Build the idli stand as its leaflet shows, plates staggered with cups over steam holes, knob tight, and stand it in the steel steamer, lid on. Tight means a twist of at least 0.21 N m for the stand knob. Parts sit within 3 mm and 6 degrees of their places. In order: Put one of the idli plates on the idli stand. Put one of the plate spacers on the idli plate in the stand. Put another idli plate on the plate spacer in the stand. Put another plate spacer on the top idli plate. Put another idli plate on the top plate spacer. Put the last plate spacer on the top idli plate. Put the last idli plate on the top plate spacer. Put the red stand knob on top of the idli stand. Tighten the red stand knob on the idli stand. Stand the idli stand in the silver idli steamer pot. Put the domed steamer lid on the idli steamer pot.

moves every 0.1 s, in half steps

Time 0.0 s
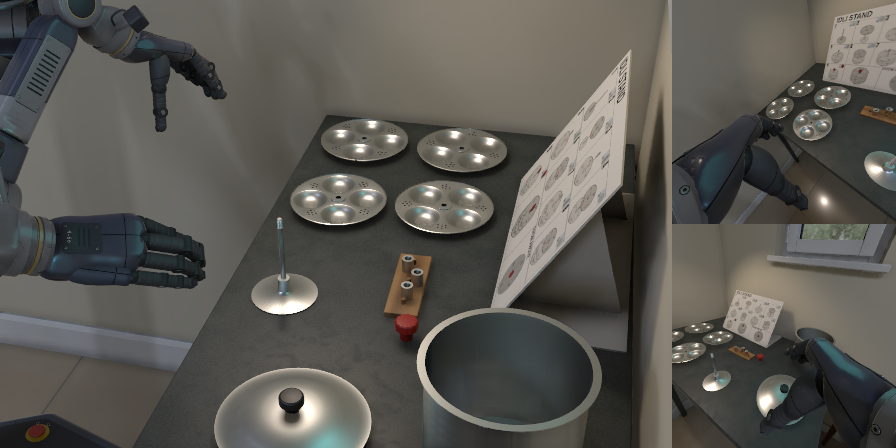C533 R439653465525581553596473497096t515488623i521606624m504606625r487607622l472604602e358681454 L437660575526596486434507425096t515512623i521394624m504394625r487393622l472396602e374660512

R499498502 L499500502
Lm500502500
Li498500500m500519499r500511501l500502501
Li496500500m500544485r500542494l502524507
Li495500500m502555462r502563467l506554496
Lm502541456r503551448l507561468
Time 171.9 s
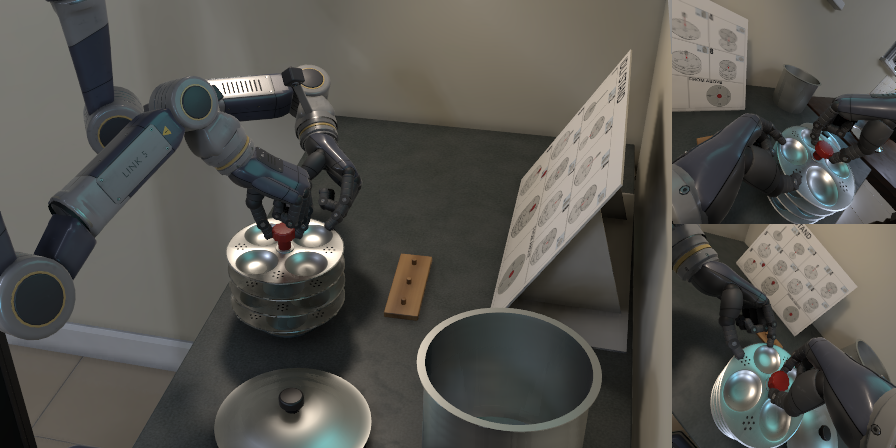C533 R474681521500600500599500512014t521526624i515565625m507545563r490543556l478542551e405659459 L483686538457550425413500549033t517486624i515421626m506456574r490459566l479461560e409663570

R497500501500448500500
R497500501500448500500t498529490i505471488 Lt492501500
R496500502500452500500
R496500502500460500500t492527490
R496502502502468501500 L497508501i499495500
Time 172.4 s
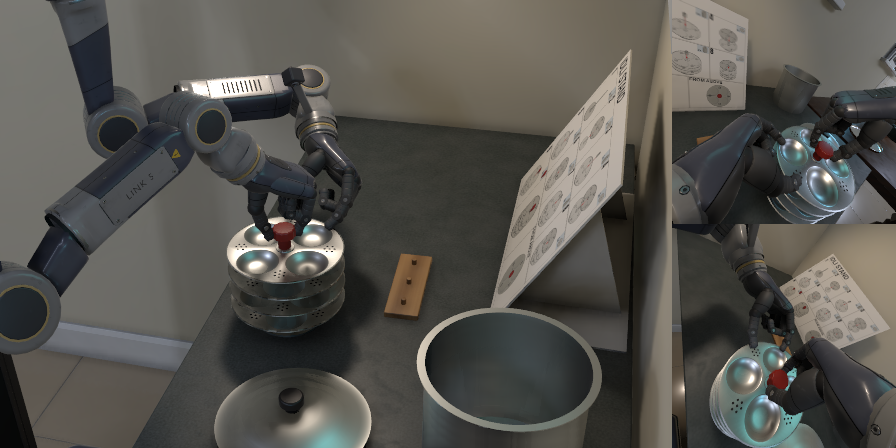C533 R474681521501600500586499552013t524528624i515566625m507545563r490543556l478542551e403658454 L483686538457550425413500549033t516487625i515422625m506456574r490459566l479461560e409663570

R496502502502480501500 Li498495501
R497500501t493527490i506470487 Lt491500499
Li499495501
Rt493527490 Lt491500499
Li499495500
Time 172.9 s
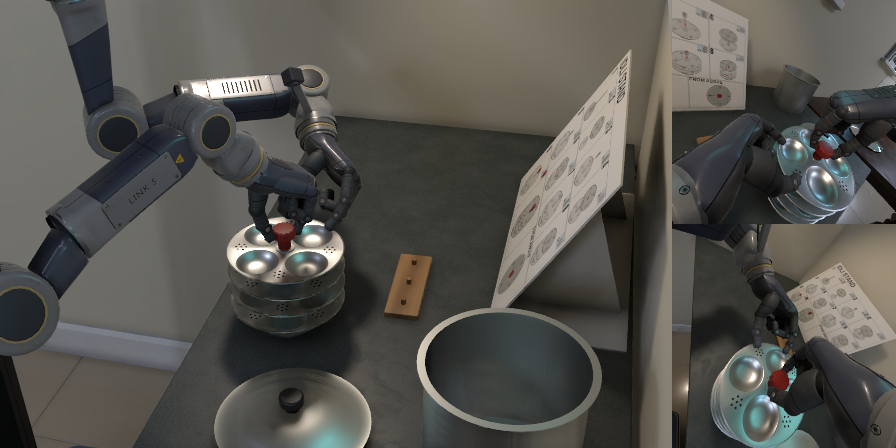C533 R474681521501600500582499557013t522527624i515566625m507545563r490543556l478542551e403658453 L483686538457550424413500549033t516486624i515420626m506456574r490459566l479461560e409663570

R498500499499492502500 Lt490501499
R498500499500482500500
R498500499500474500500t494527490i506469486
R498500499500468500500
R500500500500468500500e522486481
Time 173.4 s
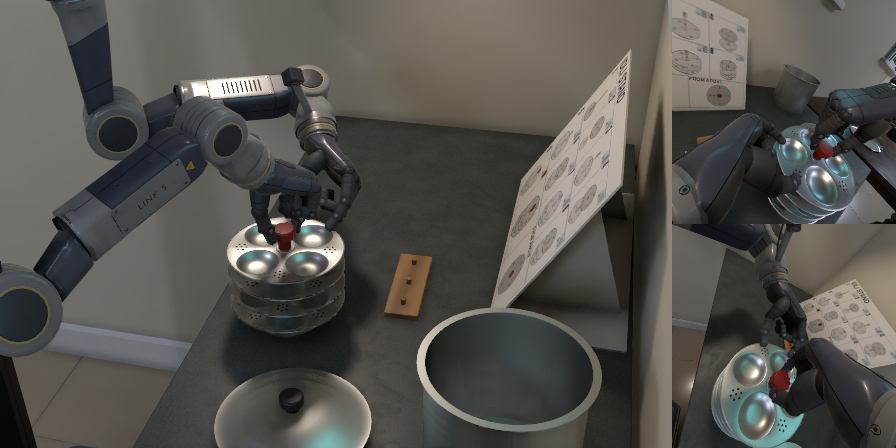C533 R474681521501600500571499570013t519527624i515566625m507545563r490543556l478542551e404657451 L483686538457550424413500549033t516486624i515420626m506456574r490459566l479461560e409663570

R500500500500472500500t494527490i506468486 Lt489501499
R501500498500482500500 Li498496499
hold
hold
R498500499500484500500
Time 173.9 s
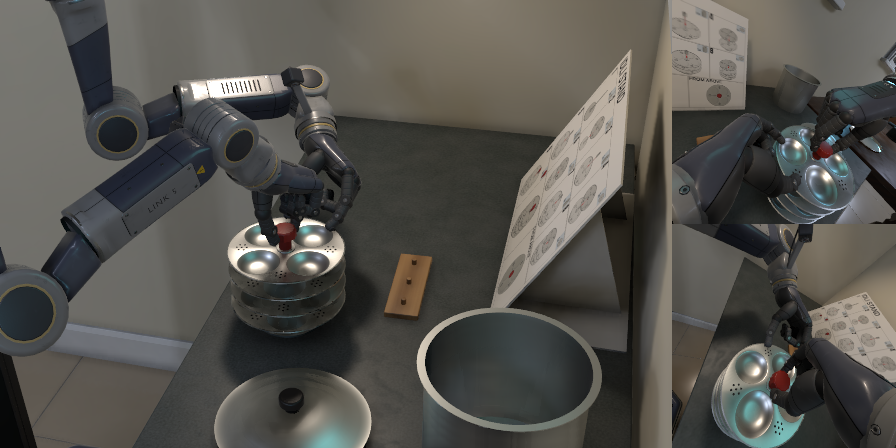C533 R474681521500600501560499580014t517527624i515566625m507545563r490543556l478542551e407655448 L482686537457550424413500549034t516486624i515419625m506456574r490459566l479461560e409663570

R498500499500466500500t495526491i506470488 Lt489502499
R498502499499446502500t494525491
R497502501497430501500t493524491i505471488 Lt489500499
R497502501500422500500t494523492 Lt489499499i499496501
R498502499500418500500t497523492i505472489
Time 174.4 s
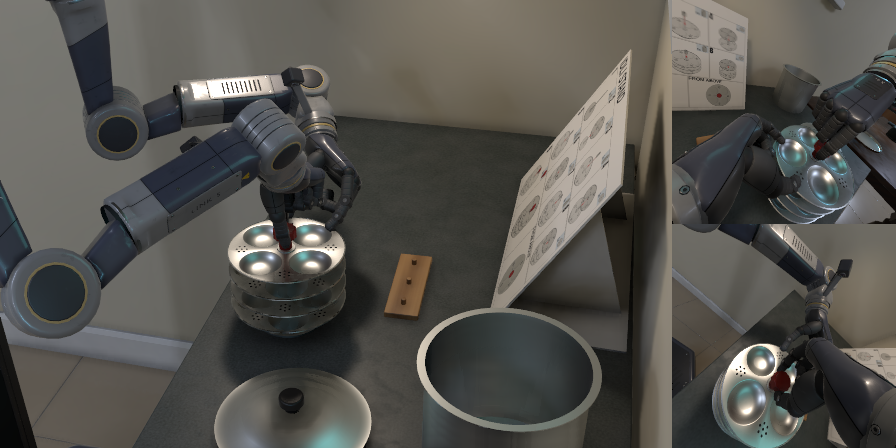C533 R474681521500600500507500600013t509527623i522565625m507545563r490543556l478542551e418648445 L482686537457550425413500549036t515488624i515419625m506456574r490459566l479461560e409663570

R497500501500422500500t502522493i498475490 Lt489499499
R497500501500432500500t507522493i497476490 Lt490498499i499497500
R498500499500448500500t509523493
R500500500500466500500
R497500501500482500500 Li499499500
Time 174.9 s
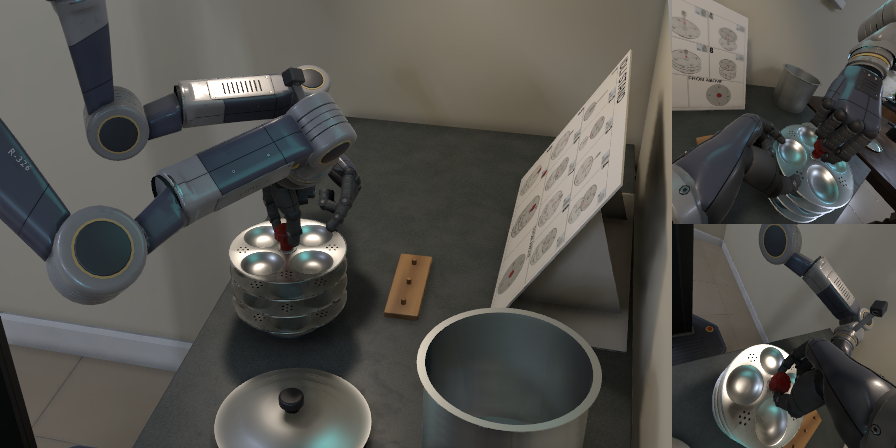C533 R474681521501600500461500592014t511525624i519564625m507545563r490543556l478542551e430639449 L483686537457550425413500549035t515487624i515418626m506456574r490459566l479461560e409663570

Li499499499
hold
Rt507525492 Li499500499
Lt490498499
L499506502
L499502502i499501500
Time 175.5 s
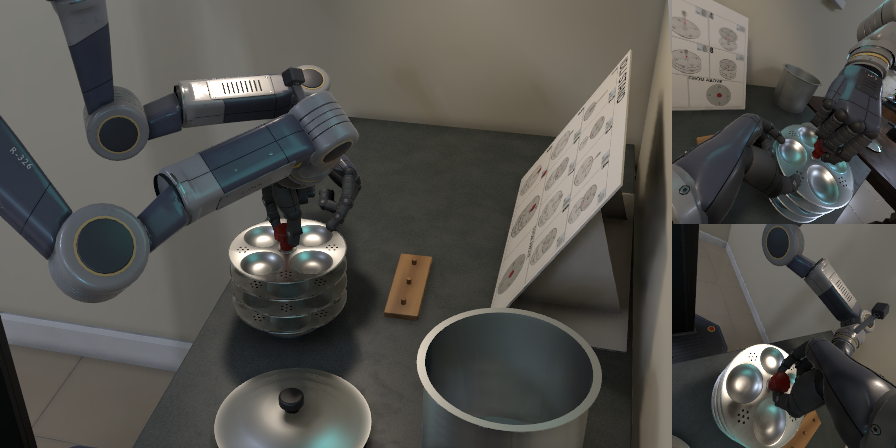C533 R474681522501600500459500591014t512525624i520564625m507545563r490543556l478542551e431639449 L483686537457550425413500549035t515487624i515419625m506456574r490459566l479461560e409663570

Rt508525492 L499500502
Rt508524493 L497498501t491498499
Rt503512498i499488497 L497494501t492499499i501501501
Rt499500500i499500500 L497492501
Rt499499500i500502500 L502494508t496500499
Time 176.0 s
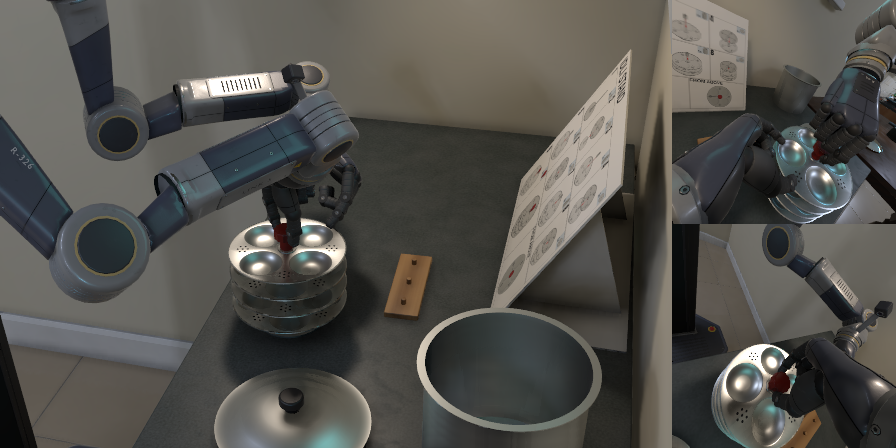C533 R474681522501600500458500591016t512524624i519565626m507545563r490543556l478542551e431639449 L483685538457550425413500549032t509485624i515420626m506456574r490459566l479461560e408663570

Rt500498500i501503500 L508498517
Rt501497500i501503500 L517504530t500501500
Rt502491500i500509500m500499503r500498502l500499502 L523506538t506501501
Rt503492500i498509500m500498507r500499503l500499503 L522518536500504500500t507501501
Rt502495500i496507500m500498508r500500505l501498505 L517536525
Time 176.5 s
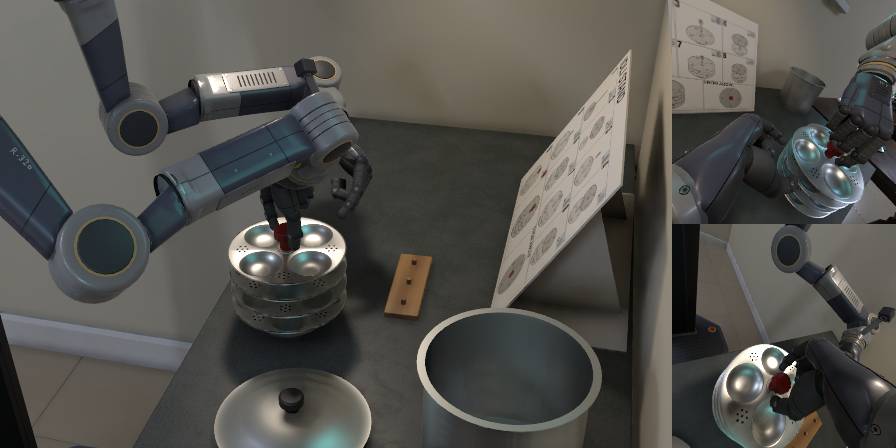C533 R474681522501600500459500591028t513516624i519574626m507544566r490541557l478541553e430639449 L488687545457550425413500550033t512486624i515420626m506456574r490459566l479461560e416662572

R496500500500492500500t501499500m500499507r500499506l501499503 L511548512501506498500
R496500500500482500500t501501500m500501505r500499503l501498504 L508552503501506498500t501500500
R496498500500474500500i499501500r500500502 L506552499501506498500
R498498499500468500500r500500502l500499503 L503552495500506500500
R498500499500468500500 L499538490
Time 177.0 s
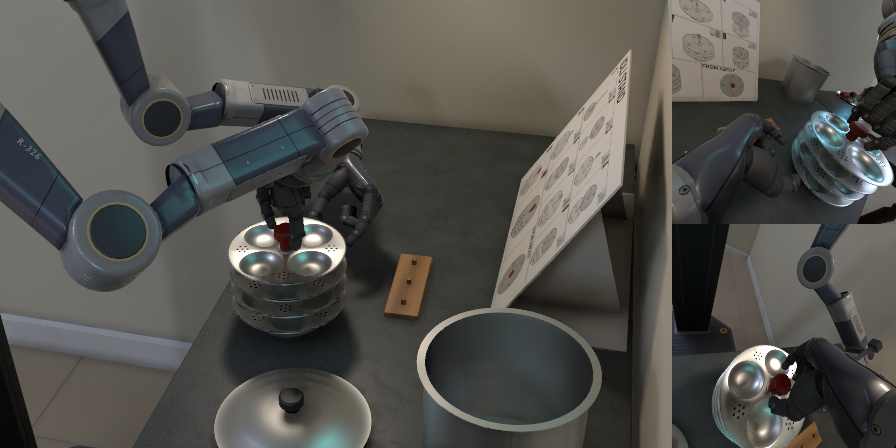C533 R473681522500600500445500584030t515516624i516577626m507544573r490541563l479539558e434636452 L490700547453550427416501554033t515486624i515420626m506456574r490459566l479461560e424660574

R496500500500472500500r500500502e523476517 L491518485
R494498498500480500500r500500502 L488504485503500499500
L492498490
R497500498
hold
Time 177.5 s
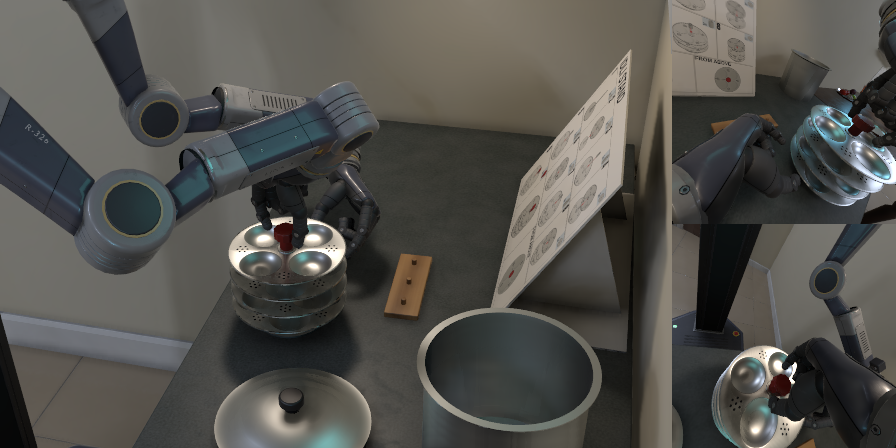C533 R473681522500600500431500572030t515516624i515577626m507544574r490541566l478539559e437633455 L489703544452550428417500555033t515486624i515420626m506456574r490459566l479461560e423660573

Rt500501500i499499500
R498498499500490500500t501503500i500497500
R499498497500476500500t501508499i501492499m500500498r500500498l501501499 L496498495
R501498498500468500500t500503500i500497500m500500501r500499500l501500500 L494498491500502500500
R499498497500466500500t500499500i500501500 L493498489
